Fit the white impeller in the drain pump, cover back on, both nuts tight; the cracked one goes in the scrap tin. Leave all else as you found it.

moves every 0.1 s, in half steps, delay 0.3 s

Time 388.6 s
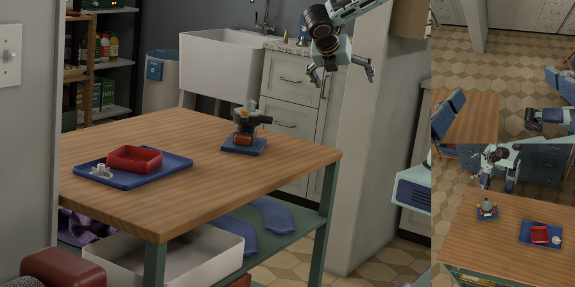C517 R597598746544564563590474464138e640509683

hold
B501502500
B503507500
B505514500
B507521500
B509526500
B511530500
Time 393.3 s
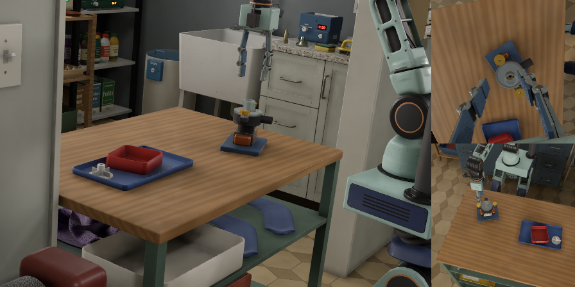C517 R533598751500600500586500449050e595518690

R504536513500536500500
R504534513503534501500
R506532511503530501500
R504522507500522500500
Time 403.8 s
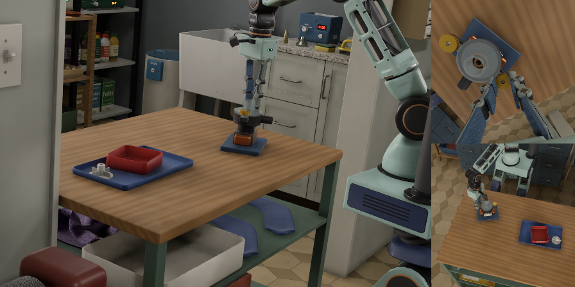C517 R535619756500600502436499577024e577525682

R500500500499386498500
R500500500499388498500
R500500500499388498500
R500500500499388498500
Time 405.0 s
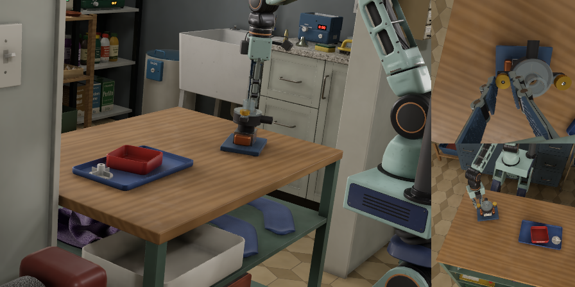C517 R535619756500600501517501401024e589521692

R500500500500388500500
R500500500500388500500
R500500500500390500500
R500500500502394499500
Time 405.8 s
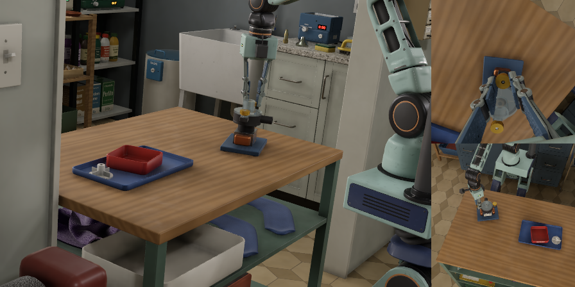C517 R535618756500600501597500525024e596521698

hold
R500500500500500500500
hold
hold
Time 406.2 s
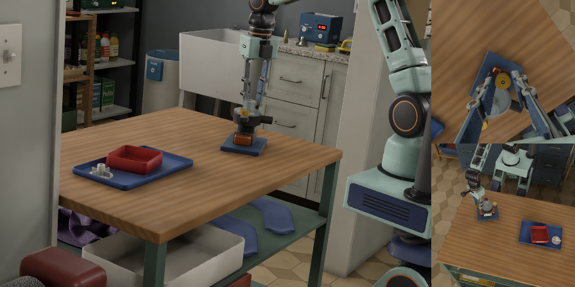C517 R535618756499600501588500547034e597521699

R500500500500546500500e488500489
R500500500500594500500
R497500499500610500500
R500500500500610500500
R500500500500612500500
R500500500500614500500
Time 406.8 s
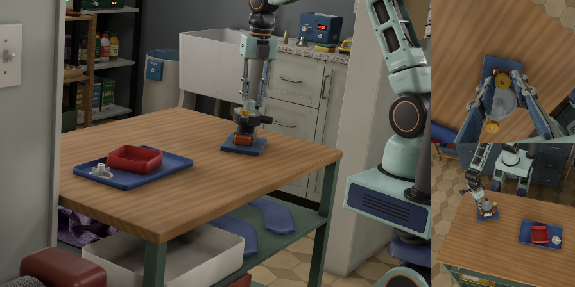C517 R535619756500600501599500515034e595521697

R500500500500612500500
R500500500500612500500
R500500500500612500500
R500500500500612500500
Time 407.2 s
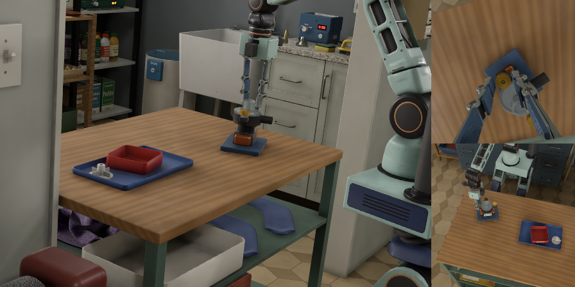C517 R534618756500600501577501436034e592521694

R502500499500612500500
R500500500501612502500e481502481
R500500500501612502500
R499500498500610500500
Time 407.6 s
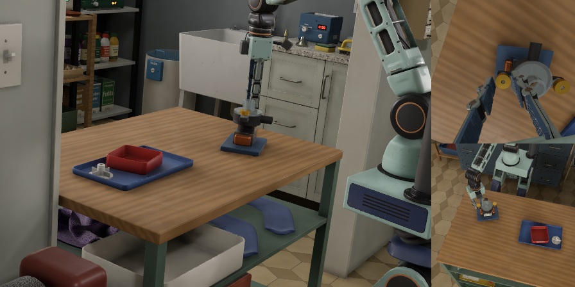C517 R535618756500600501504501400034e589521692

R502500499500612500500
R500500500500612500500
R500500500500612500500
R498500501500612500500
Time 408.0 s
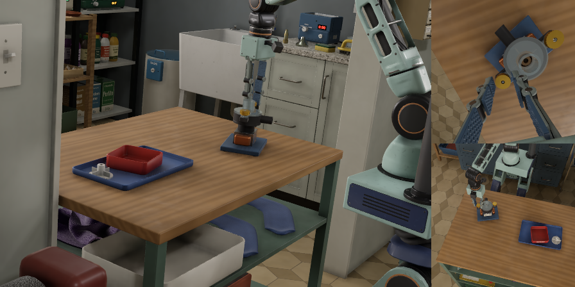C517 R535618756499600502437501422034e585522688

R500500500501612502500
R500500500501612502500e477510482
R500500500500612500500
R500500500500612500500
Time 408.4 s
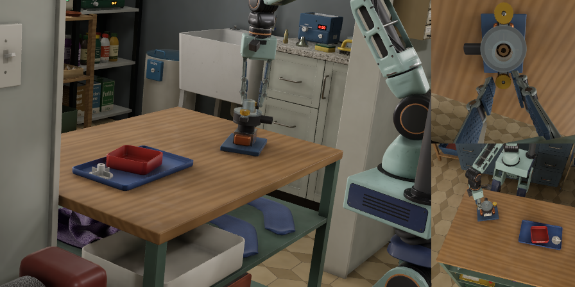C517 R535618756500600501400500506034e581523685

R500500500501614502500
R502500499501612502500
R500502500500610500500
R500502500498604501500
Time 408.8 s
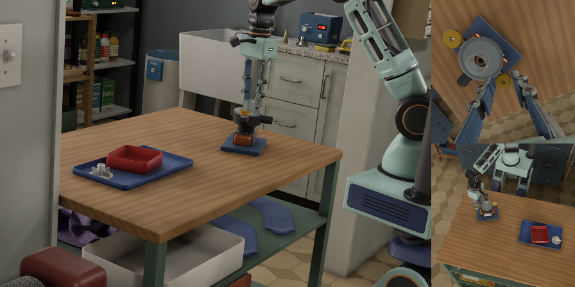C517 R535618756500600501438499578034e576525681

R500500500500572500500e477514488
R500500500500534500480
hold
R501500502500494500500
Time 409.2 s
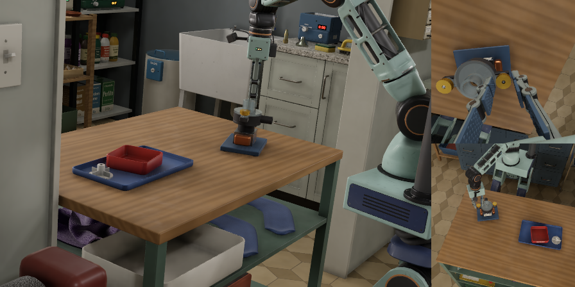C517 R535619756500600501514499599034e572528678

R500500500500460500500
R500498500500426500500
R500498500500404500500
R500498500500392500500
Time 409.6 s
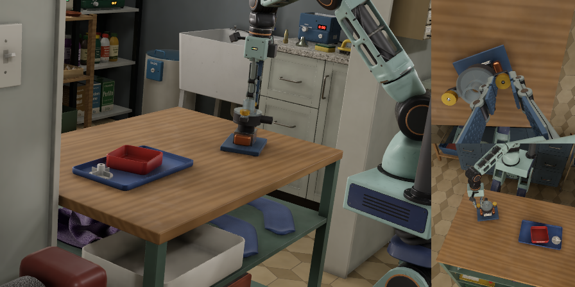C517 R535619756500600501529499596025e570529677

R500498500500390500500
R500498500500390500500
R500498500500388500500
R500498500502388499500
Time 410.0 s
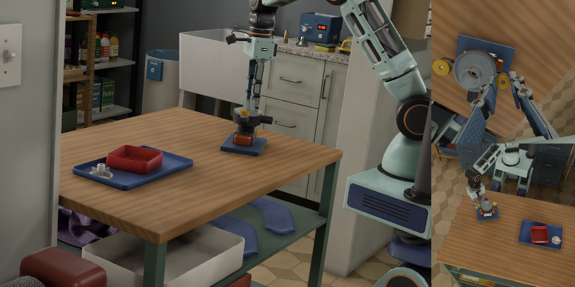C517 R535619756500600501462499593024e575526681

R500498500502388499500e516494510
R500498500499388498500
R500498500499388498500
R500498500500388500500
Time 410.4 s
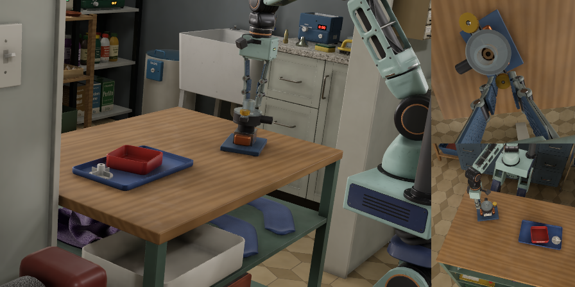C517 R535619756499600501410499544024e580524684

R500498500500388500500
R500498500502388499500
R500498500502388499500
R500498500502388499500
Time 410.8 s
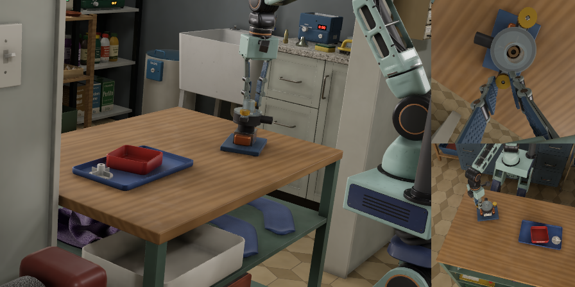C517 R535618756499600501411500454024e584523687

R500498500501388497500
R500498500501386497500
R500498500500388500500
R500498500500390500500
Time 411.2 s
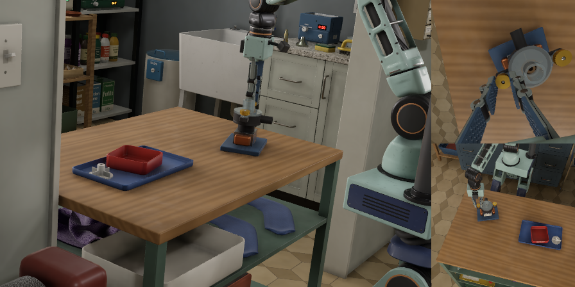C517 R535618756499600501475501403024e588522690

R500498500500388500500e509498510
R500498500500386500500
R500498500500386500500
R500498500500390500500
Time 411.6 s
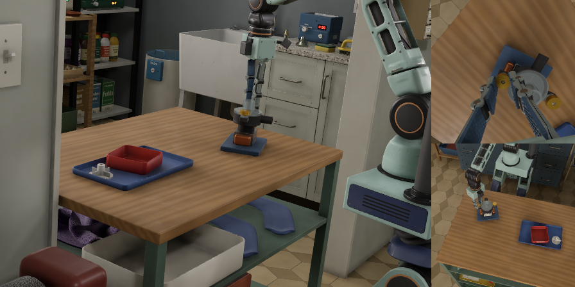C517 R535618756500600501555501417024e591521694

R500498500500388500500
R500498500500392500500
R500498500500420500500
R500498500500454500510
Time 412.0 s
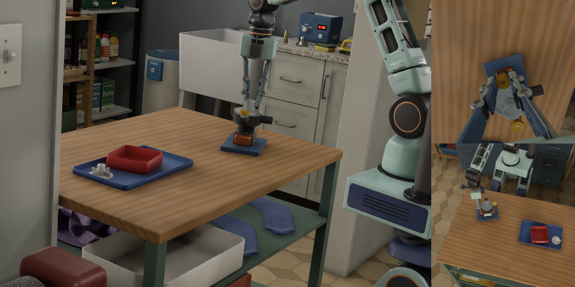C517 R535618756499600501599501485024e594521696

R500498500502478499500
R499500498500492500500
hold
hold
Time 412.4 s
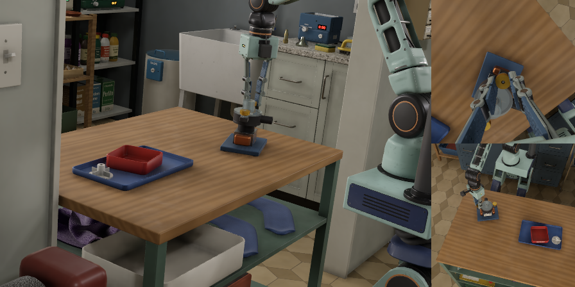C517 R535618756499600501590500544026e596521699

hold
hold
hold
R502500499500546500500
R502500499500594500500
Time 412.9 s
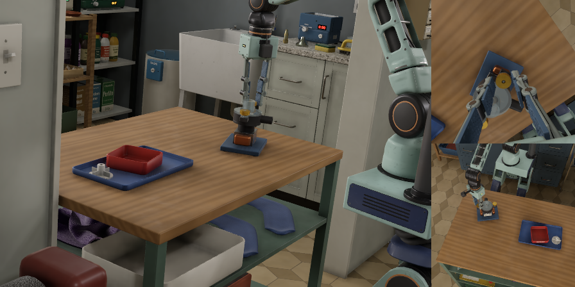C517 R534618756499600501588500547034e596521699

R500500500500610500500
R498500501500612500500
R500498500500612500500
R500500500500614500500e481500481
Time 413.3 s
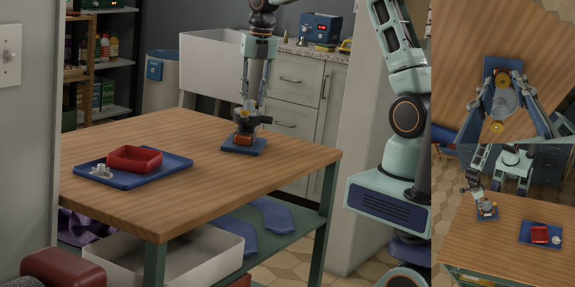C517 R535618756499600501599500516034e595521697

R500500500500612500500
R500500500500612500500
R500500500500610500500
R500500500500610500500
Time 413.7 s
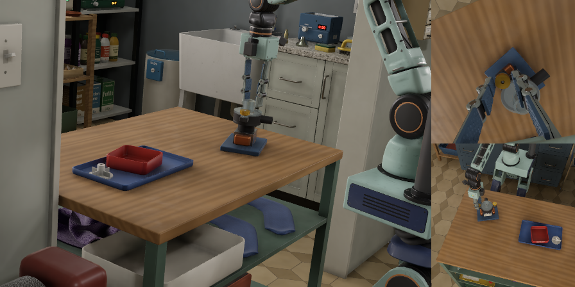C517 R535618756499600501570501429034e592521694

R500500500500614500500
R500500500498614501500
R500500500499612503500
R500500500500612500500
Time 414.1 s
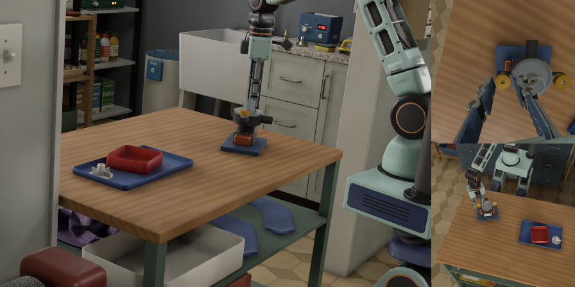C517 R535618756500600501506501400034e589521691

R502500499500610500500e479504482
R500502500500610500500
R500500500500612500500
R500500500500614500500
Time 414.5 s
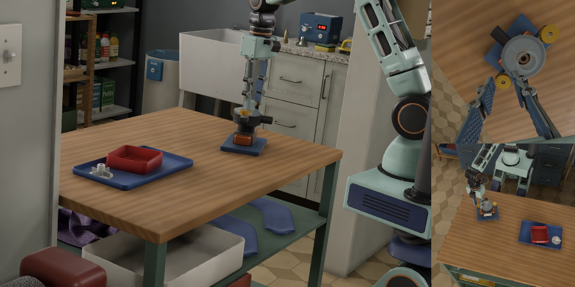C517 R535618756499600501422500437034e586522689

R500500500500614500500
R500500500500612500500
R500500500500610500500
R500500500500612500500
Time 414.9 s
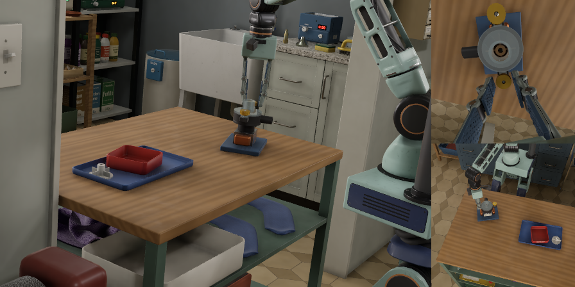C517 R535618756500600501400499506034e581523685

R500500500500612500500e474514479
R500500500501612502500
R499500498501610502500
R500500500500606500500
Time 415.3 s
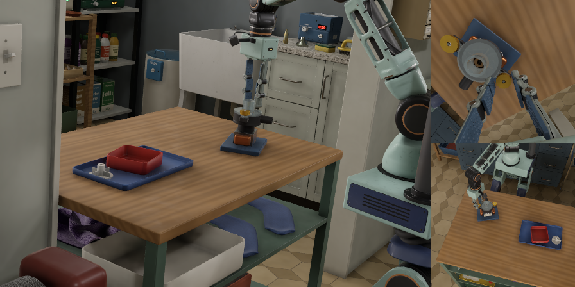C517 R535618756500600501446499584034e577525682

R500500500500572500500
R498500501500534500480
R500500500
R500500500500494500500
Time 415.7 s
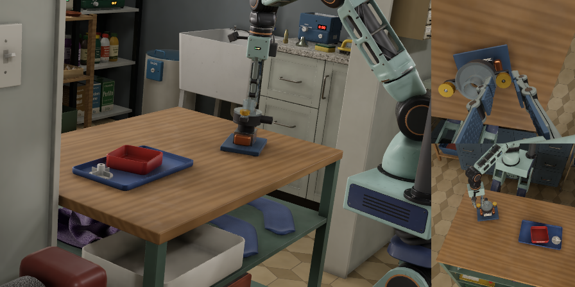C517 R535618756500600501521499598034e572528678

R502500499500462500500
R502500499500428500500
R502500499499402498500
R501500497499390498500
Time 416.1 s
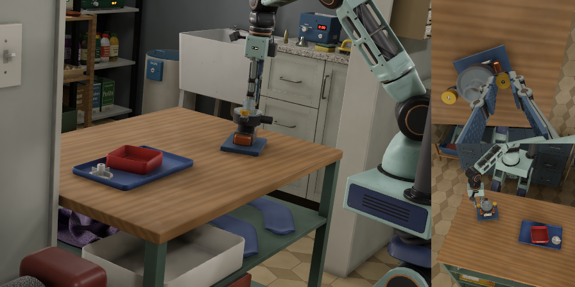C517 R535618756500600502524498597025e571528677

R501500497500386500500
R501500497500388500500e519490513
R501500497499386498500
R501500497499388498500
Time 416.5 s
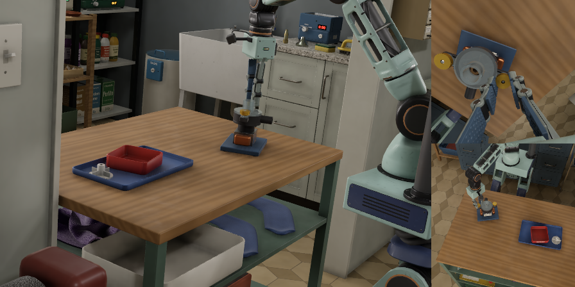C517 R535618756500600502454498589024e576526680

R501500497500388500500
R501500497500388500500
R499500498499388498500
R499500498499388498500
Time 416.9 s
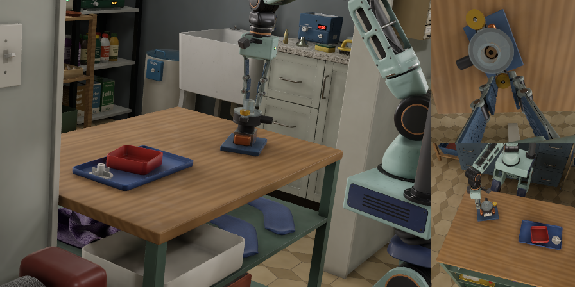C517 R535618756499600502403499525024e580524684

R499500498500388500500
R502500499500388500500
R499500498500388500500
R499500498500388500500
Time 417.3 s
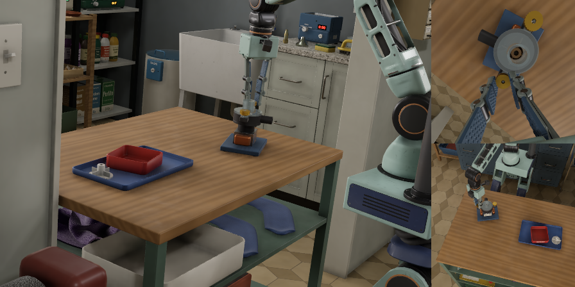C517 R535618756499600501417500445024e584522687

R499500498502388499500
R499500498502388499500e509498508
R500500500502388499500
R499500498502388499500
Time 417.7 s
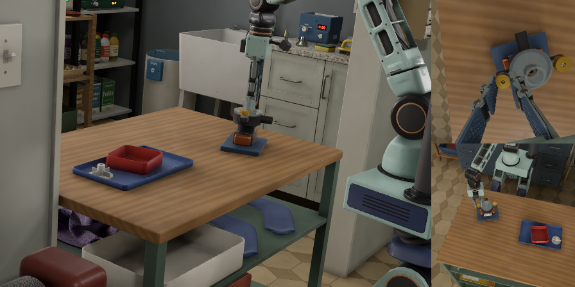C517 R535618756499600501485501401024e588522691

R499500498500388500500
R499500498500386500500
R501500497500390500500
R501500497500388500500
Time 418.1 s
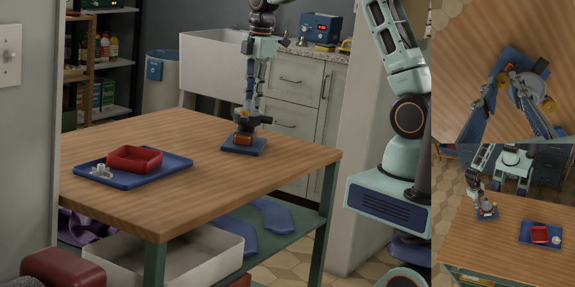C517 R535618756499600501555501417024e591521693

R501500497500388500500
R501500497502392499500
R501500497502420499500
R502500499500454500510
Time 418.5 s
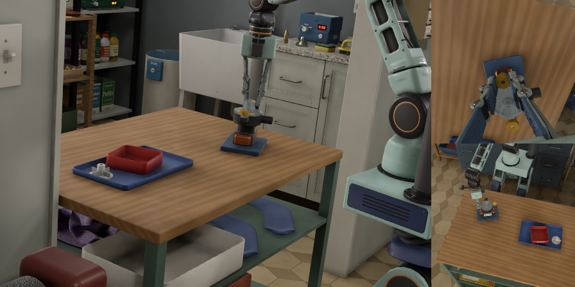C517 R535618756499600501600501496024e594521696

R502500499499478498500
R500500500499492498500
hold
hold
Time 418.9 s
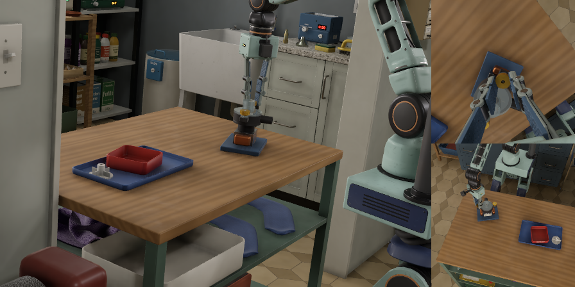C517 R535618756500600501589500545028e597521698

hold
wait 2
R500500500501546502500
R500500500501594502500
R499500498500610500500
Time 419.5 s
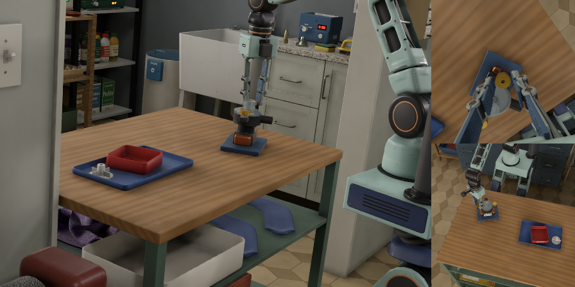C517 R535618756500600501588499547034e596521699

R500500500500610500500e481500481
R500500500500614500500
R500500500500612500500
R500500500500612500500
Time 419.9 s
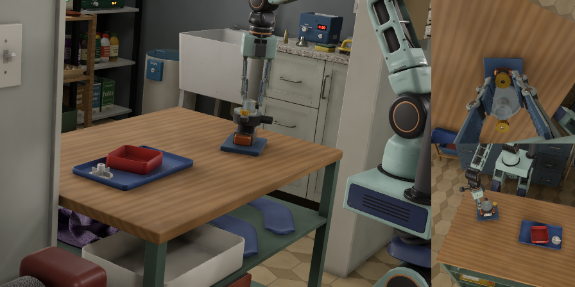C517 R535618756500600501600500495034e595521697

R500500500500612500500
R500500500500612500500
R500500500500610500500
R500500500500612500500
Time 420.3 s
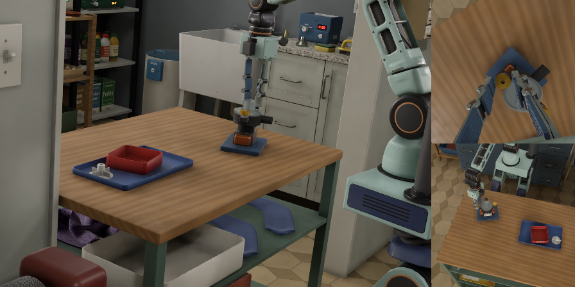C517 R535618756500600501562501422034e591521693

R500500500501610502500
R500500500501612502500
R500500500500612500500e477504482
R500500500500614500500
